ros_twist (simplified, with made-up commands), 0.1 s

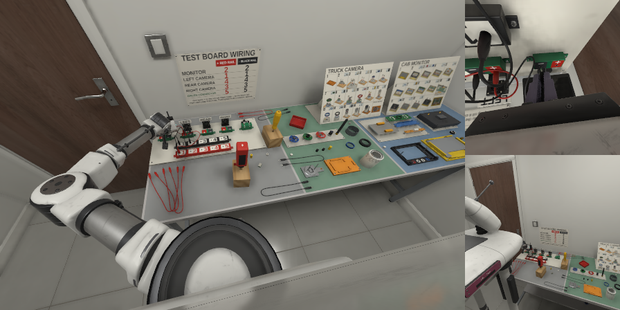R 909 206 64, 61 16 -77, -24 97 0, 8. Base. Head -11 52. Camera 244 -15 654, 60 -12 -79, -20 -98 0

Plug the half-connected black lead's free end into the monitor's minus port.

twist: {linear: {x: 0.002, y: 0.006, z: -0.022}, angular: {x: 0.00, y: 0.00, z: 0.00}}
gripper: {position: 0.000}
cmd_vel: {linear: {x: 0.000, y: 0.000}, angular: {z: 0.00}}
head: {pan: 0.00, tilt: 0.00}
